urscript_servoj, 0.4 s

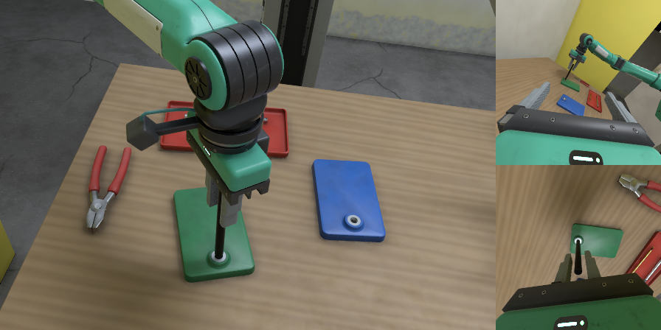R joints 81 22 -77 61 -102 94 -82, 754 -173 129, 0 -1 -100, -87 -50 0, 26. L joints 34 28 2 84 -71 87 -42, 655 271 239, 19 -98 -7, -93 -20 32, 110. Torso joints 612. Camera 1148 -179 613, -69 5 -72, -1 100 8
servoj([1.4170, 0.3860, -1.3497, 1.0658, -1.7841, 1.6419, -1.4365]) # right
rq_move(196) # right
servoj([0.5899, 0.4921, 0.0264, 1.4743, -1.2356, 1.5114, -0.7277]) # left
rq_move(0) # left
set_torso([0.612])

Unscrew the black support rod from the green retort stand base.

servoj([1.3989, 0.3810, -1.3103, 1.0638, -1.8154, 1.6631, -0.5396]) # right
